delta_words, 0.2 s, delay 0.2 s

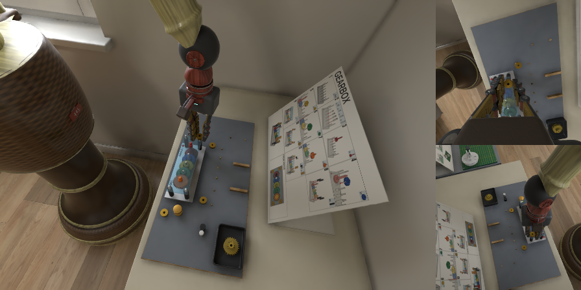R -24 502 390, 0 100 0, 93 0 -36, 20. Base. Camera 606, 5 82 57, 100 -6 0

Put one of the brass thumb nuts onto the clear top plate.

R down 7 close 7 B500500500
